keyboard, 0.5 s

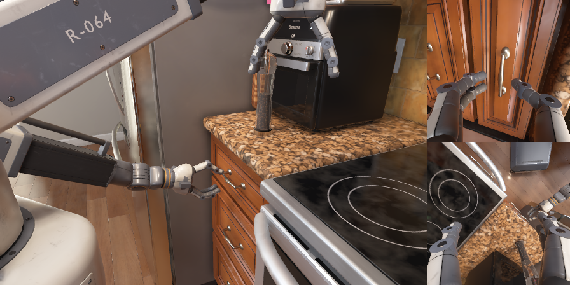R 148 83 557, 0 100 0, -92 0 39, 126, tips 0 -75 146, 12 74 147, -12 74 147. L 2 462 784, 89 27 36, 25 -96 10, 42, tips 0 30 146, 12 -29 147, -12 -29 147. Camera 527, -1 39 92, 100 1 0

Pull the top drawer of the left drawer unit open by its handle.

L> r2
